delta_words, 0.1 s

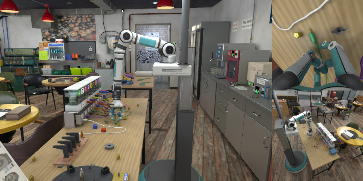R -157 568 1590, 0 96 -28, 1 28 96, 39, tips 0 28 100, 19 -6 147, 16 22 108, -16 22 108, -19 -6 146. Base. Camera 1418, 0 21 98, 100 1 0

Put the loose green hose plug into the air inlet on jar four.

R left 1 down 4 near 11 tipnear 5 cw 3 close 1t500500499i500500500m500500501r500500500l499500500 B500500500
